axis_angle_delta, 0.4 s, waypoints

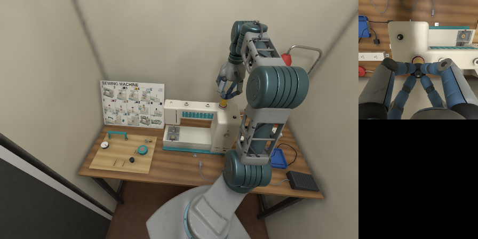R 430 -323 1091, 0 0 -100, 97 24 0, 22, tips 0 -21 156, 20 0 156, 0 20 157, -20 0 156. Base. Head -26 47. Camera 11 128 1533, 61 -30 -74, -44 -90 0

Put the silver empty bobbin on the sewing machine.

position: 0.0 0.0 1.3; gripper: 2.8; thumb: 0.0 -0.3 0.1; index: 0.3 0.0 0.1; middle: 0.0 0.4 0.1; ring: -0.3 0.0 0.1
base: 0.0 0.0 0.0
